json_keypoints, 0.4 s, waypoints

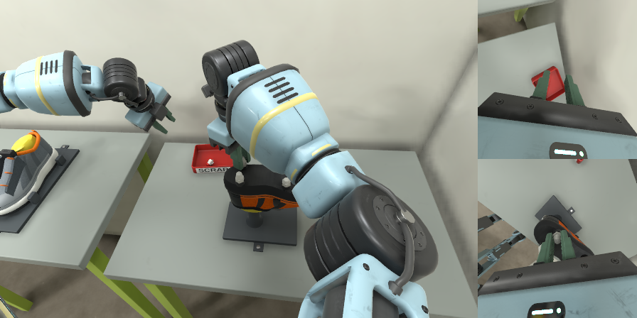R 488 62 213, 0 0 -100, 100 -7 0, 15. L 544 361 154, 42 9 -91, 91 -3 41, 30. Base. Camera 168 -192 638, 54 44 -72, 56 -82 -9
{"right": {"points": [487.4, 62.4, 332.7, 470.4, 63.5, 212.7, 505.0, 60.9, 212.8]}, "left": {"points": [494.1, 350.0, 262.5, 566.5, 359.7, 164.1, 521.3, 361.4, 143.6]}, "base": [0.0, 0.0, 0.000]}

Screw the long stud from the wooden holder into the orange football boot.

{"right": {"points": [487.4, 63.1, 333.7, 474.7, 65.1, 213.6, 502.1, 61.1, 213.9]}, "left": {"points": [494.0, 349.9, 262.0, 566.3, 359.6, 163.6, 521.1, 361.2, 143.0]}, "base": [0.0, -0.1, 0.000]}
